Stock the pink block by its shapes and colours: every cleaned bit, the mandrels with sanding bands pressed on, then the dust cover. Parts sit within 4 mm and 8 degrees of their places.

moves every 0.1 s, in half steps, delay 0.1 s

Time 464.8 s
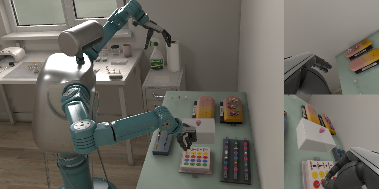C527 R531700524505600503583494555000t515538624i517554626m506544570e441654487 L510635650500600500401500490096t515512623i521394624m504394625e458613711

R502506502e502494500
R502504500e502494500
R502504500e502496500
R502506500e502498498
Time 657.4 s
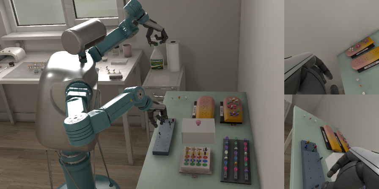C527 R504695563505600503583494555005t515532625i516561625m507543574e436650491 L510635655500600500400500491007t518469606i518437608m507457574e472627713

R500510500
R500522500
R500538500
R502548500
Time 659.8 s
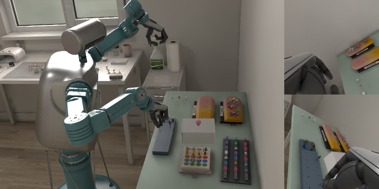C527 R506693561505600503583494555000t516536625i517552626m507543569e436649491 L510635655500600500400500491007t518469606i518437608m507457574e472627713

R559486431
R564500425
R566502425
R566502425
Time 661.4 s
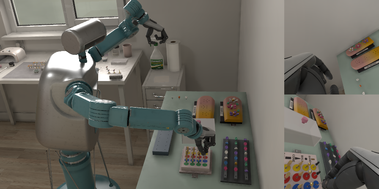C527 R547699514505600503583494555000t516536625i517552626m507543569e457641501 L510635655500600500400500491007t518469606i518437608m507457574e472627713

hold
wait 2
R500502502
R501504506
R500506504
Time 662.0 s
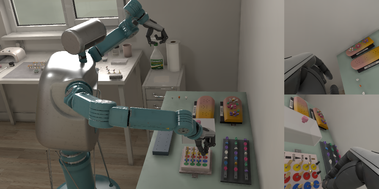C527 R547700515505600503583494555000t516536625i517552626m507543569e457641501 L510635655500600500400500491007t518469606i518437608m507457574e472627713

R502506502
R502506500
R502504500
R502504500
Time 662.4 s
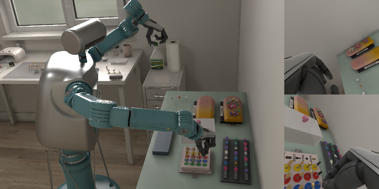C527 R548701515505600503583494555000t516536625i517552626m507543569e457641501 L510635655500600500400500491007t518469606i518437608m507457574e472627713

R500504500
R500504500
hold
hold
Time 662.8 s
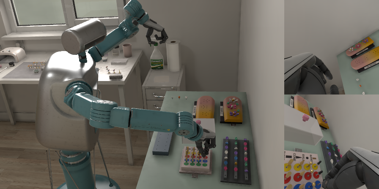C527 R548702515505600503583494555000t516536625i517552626m507543569e457642501 L510635655500600500400500491007t518469606i518437608m507457574e472627713

hold
R498504502
R498510502
R498512500
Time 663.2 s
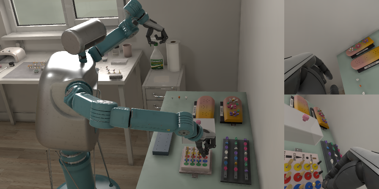C527 R548702515505600503583494555000t516536625i517552626m507543569e457642501 L510635655500600500400500491007t518469606i518437608m507457574e472627713

R498510500t501505499m500500499
R498508500t500502499m500500499
Rt500499500i500501500m500500501
Rt500499500i500502501m500500501
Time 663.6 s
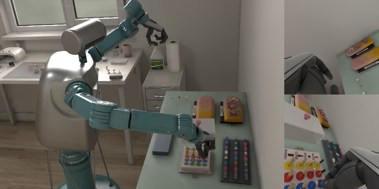C527 R547704515505600503583494555000t515536625i517552626m507543569e457643501 L510635655500600500400500491007t518469606i518437608m507457574e472627713

Rt500498500i499503501
Rt500498500i499504501
Rt501495499i499508500
Rt500496499i499509500m500500502
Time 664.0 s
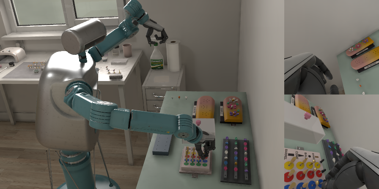C527 R547705515505600503583494555000t515534625i516554626m507543570e457643501 L510635655500600500400500491007t518469606i518437608m507457574e472627713

R500492500t500499499i499506499m500500504
R500482500t500501500m500500502
R497464508t500502500m500500502
R492448521m500500502
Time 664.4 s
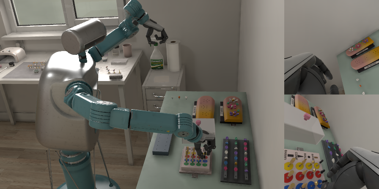C527 R547702515505600503583494555006t515531624i515561626m507543573e456641501 L510635655500600500400500491007t518469606i518437608m507457574e472627713

R479456547
R466478574
R457494591
R456498597
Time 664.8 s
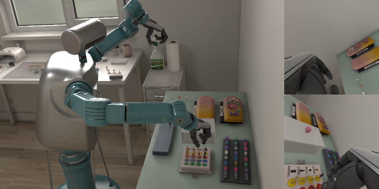C527 R542695527505600503583494555005t515532624i515561626m507543574e451637499 L510635655500600500400500491007t518469606i518437608m507457574e472627713

R456500597
R456500597
R456500597
R456500597
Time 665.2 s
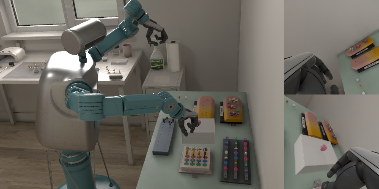C527 R534695546505600503583494555005t515532624i515561626m507543574e449632500 L510635655500600500400500491007t518469606i518437608m507457574e472627712

R456500597e515426549
R456500597e521416564
R457500591e520436558
R461500583e522476534
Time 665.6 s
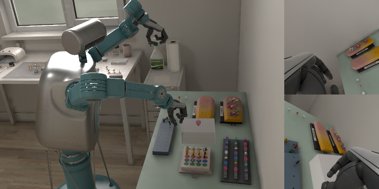C527 R524695566505600503583494555005t515532624i515561626m507543574e452616510 L510635655500600500400500491007t518469606i518437608m507457574e472627712

R471502563e521508508
R482500542e516510502
R489500525e510504503
R494500515
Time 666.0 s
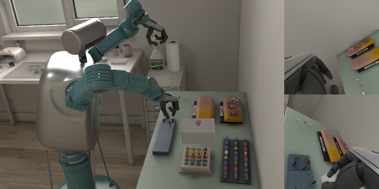C527 R517695581505600503583494555005t515532624i515561626m507543574e456614515 L510635655500600500400500491007t518469606i518437608m507457574e472627712

hold
hold
hold
R500508500
R500520500
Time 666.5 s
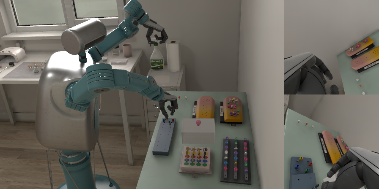C527 R517695582505600503583494555005t515532624i515561626m507543574e457614515 L510635655500600500400500491007t518469606i518437608m507457574e472627713

R500538500
R502548500
R502542500
R500528500t500503500i501496500
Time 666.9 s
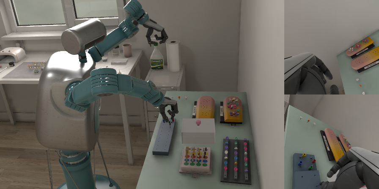C527 R517702582505600503583494555005t515532624i515561626m507543574e461619514 L510635655500600500400500491007t518469606i518437608m507457574e472627713

R500516500t500505500i501494500
R500508500t500505500
Rt500505500i501494500
Rt500505500i501494500
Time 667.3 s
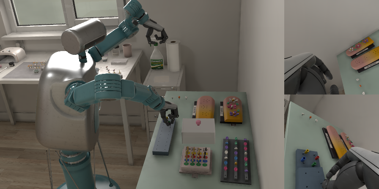C527 R517706582505600503583494555000t516537625i516556626m507543574e463622513 L510635655500600500400500491007t518469606i518437608m507457574e472627713

Rt499502500i500496500
Rt500504499i500495498m500500498
Rm500500497
R500498500t501504498m500500497
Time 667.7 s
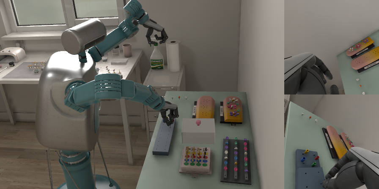C527 R517706582505600503583494555000t515537625i516554626m507543574e463622513 L510635655500600500400500491007t518469606i518437608m507457574e472627713

R500494500m500500497
R500490500
R500488500
R500484500m500500498
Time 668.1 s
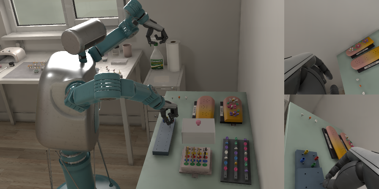C527 R517704582505600503583494555000t515538624i516554626m507543570e462621513 L510635655500600500400500491007t518469606i518437608m507457574e472627713

R500480500
R500468500
R502456498
R508444479e465480492
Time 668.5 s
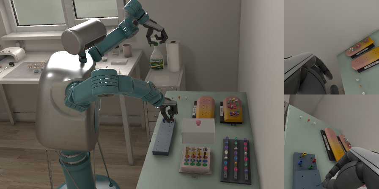C527 R517699582505600503583494555000t515538624i516554626m507543569e458615515 L510635655500600500400500491007t518469606i518437608m507457574e472627713

R518440458e457502470
R527462431e461528454
R533486414e468548449
R536500404
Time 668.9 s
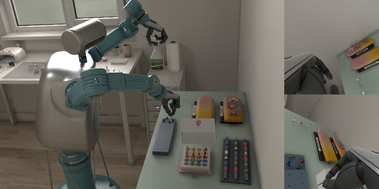C527 R522689571505600504583494555000t515538624i516554626m507543568e450620506 L510635655500600500400500491007t518469606i518437608m507457574e472627713

R538502401
R540500401
R538500403
R538500403
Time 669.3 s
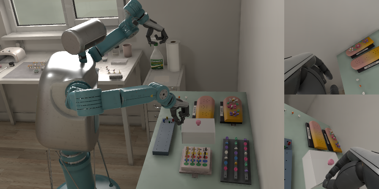C527 R529689553505600504583494555000t515538624i516554626m507543568e447630500 L510635655500600500400500491007t518469606i518437608m507457574e472627713

R538502401
R538500401
R538500401
R540500403
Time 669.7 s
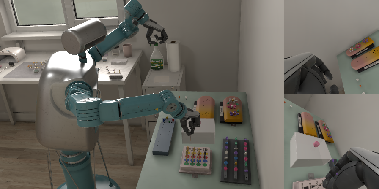C527 R538689529504600504583494555000t515538624i516554626m507543568e448638497 L510635655500600500400500491007t518469606i518437608m507457574e472627713

R538504407
R532522422
R524540441
R513544466
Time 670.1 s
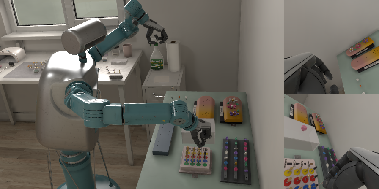C527 R545692511504600504583494555000t515538624i516554626m507543568e455640500 L510635655500600500400500491007t518469606i518437608m507457574e472627713

R505538489
R502524500
R500512500
hold
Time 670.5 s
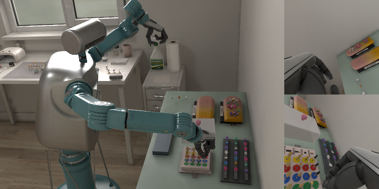C527 R546699508505600504583494555000t515538624i516554626m507543568e456642500 L510635655500600500400500491007t518469606i518437608m507457574e472627713

hold
hold
R500502502
R499504506
R499506508
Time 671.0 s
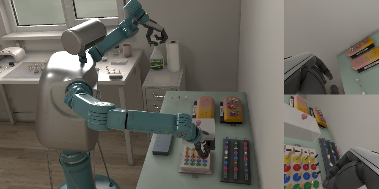C527 R546700509505600503583494555000t515538624i516554626m507543568e456643500 L510635655500600500400500491007t518469606i518437608m507457574e472627712

R500506504
R502506502
R504504502
R502504500
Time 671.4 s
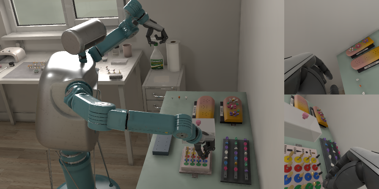C527 R546701510505600503583494555000t515538624i516554626m507543568e456643500 L510635655500600500400500491007t518469606i518437608m507457574e472627712

R500504500
R500504500
hold
hold
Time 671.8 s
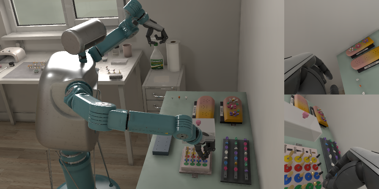C527 R546702510505600503583494555000t515538624i516554626m507543568e456643500 L510635655500600500400500491007t518469606i518437608m507457574e472627712

hold
R500506500
R500510500
R498512500
R498510500t501503499i501497499
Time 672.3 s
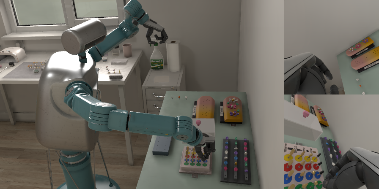C527 R546703510505600503583494555000t515538624i516554626m507543568e456644500 L510635655500600500400500491007t518469606i518437608m507457574e472627713

R498508500t500501500i500499500
R500504500t500499500i500501500
Ri500501500
Rt500498500i500502500
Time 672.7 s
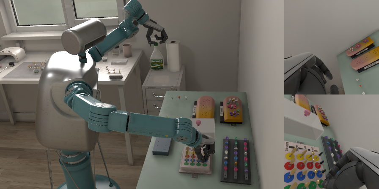C527 R546705510505600503583494555000t515537624i516555626m507543568e456644500 L510635655500600500400500491007t518469606i518437608m507457574e472627713

R500500500t500497500i500503500
Rt500495500i499506500m500500501
Rt500497500m500500502
Rt500499500m500499503
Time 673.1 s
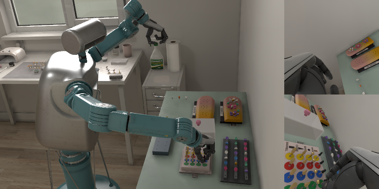C527 R546705510505600503583494555003t515533624i516559626m507543569e456644500 L510635655500600500400500491007t518469606i518437608m507457574e472627713

Ri500501500m500499503
Rm500500502
Rm500500502
R500496500
R500488500m499501502
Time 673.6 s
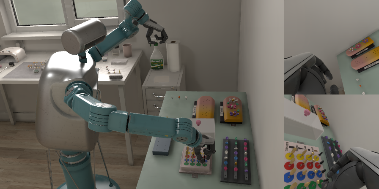C527 R546705510505600503583494555004t515533624i516561626m507543572e456644500 L510635655500600500400500491007t518469606i518437608m507457574e472627713

R498476504
R494462519
R486460540500498500500
R479474567500488500500
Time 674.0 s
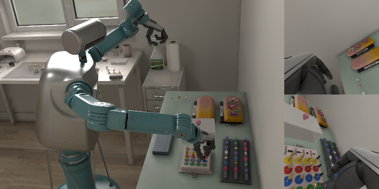C527 R546700511505600503583494555005t515533624i516561626m506544574e455642499 L510635655500600500400500491007t518469606i518437608m507457574e472627713

R473492587500480500500
R470498598500476500500
R468500598500474500500
R468500596500472502500
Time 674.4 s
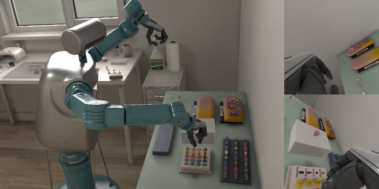C527 R539696531505600503574494567005t515533624i516561626m506544574e452639499 L510635655500600500400500491007t518469606i518437608m507457574e472627712

R468500596502474502500
R470500598502474500500
R470500598502474500500
R468500596500474500500
